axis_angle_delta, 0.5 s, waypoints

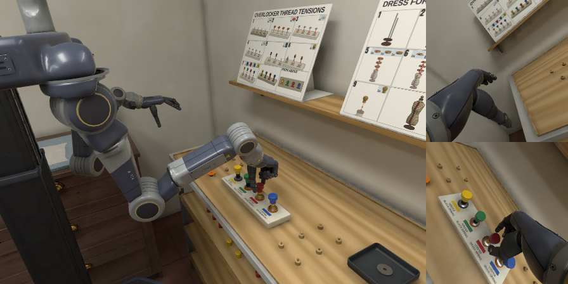R 521 -177 86, 0 -1 -100, 89 45 -1, 23, tips 15 21 124, 15 73 126, 6 44 74, -10 40 66, -21 39 60. L 399 351 201, 50 0 -87, -87 0 -50, 96, tips 15 12 123, 21 -106 124, 4 -106 125, -13 -107 122, -28 -104 102. Base. Camera 93 -819 589, 36 84 -41, 90 -43 -8

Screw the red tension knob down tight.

right position: 0.1 0.0 0.0; rotation: 0.01 0.00 1.00 57.6; gripper: 2.3; thumb: 0.0 0.0 0.0; index: 0.0 0.1 0.0; middle: 0.0 0.0 0.0; ring: 0.0 0.0 0.0; little: 0.0 0.0 0.0
left position: 0.0 0.0 0.0
